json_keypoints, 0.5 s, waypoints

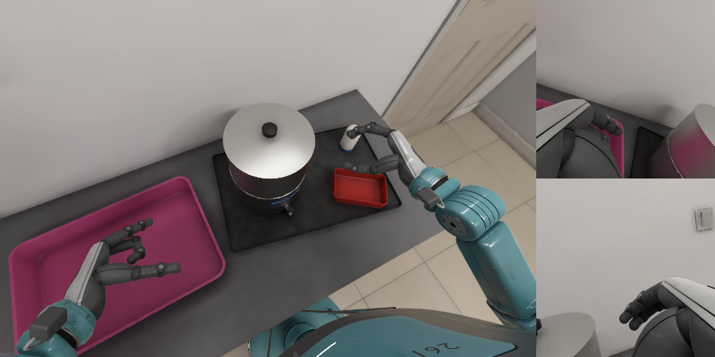R 432 -155 279, 54 65 -53, 83 -50 24, 57, tips 15 13 125, 21 83 126, 4 86 125. L 366 257 271, 20 -86 -48, -88 -37 29, 72, tips 15 12 123, 15 -105 124, 6 -43 74. Base. Camera 227 112 707, 41 -16 -90, -32 -95 2
{"right": {"points": [366.8, -232.7, 343.0, 399.8, -135.5, 270.0, 463.9, -173.9, 288.4], "thumb": [15.2, 12.8, 124.7], "index": [21.0, 83.5, 125.7], "middle": [4.1, 86.2, 125.4]}, "left": {"points": [341.7, 359.4, 328.1, 325.5, 239.8, 284.0, 406.5, 273.6, 257.7], "thumb": [15.2, 12.3, 123.0], "index": [15.1, -105.4, 123.7], "middle": [6.0, -43.3, 74.0]}, "base": [0.0, 0.0, 0.000]}

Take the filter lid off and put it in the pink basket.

{"right": {"points": [389.2, -219.4, 385.0, 417.7, -145.6, 286.4, 478.8, -195.2, 299.1], "thumb": [15.3, 9.5, 124.4], "index": [21.1, 85.1, 125.7], "middle": [4.1, 84.3, 125.3]}, "left": {"points": [429.8, 250.9, 375.8, 388.7, 149.6, 308.3, 475.1, 171.2, 285.9], "thumb": [15.1, 11.9, 123.1], "index": [15.5, -105.6, 124.2], "middle": [6.1, -43.3, 73.9]}}
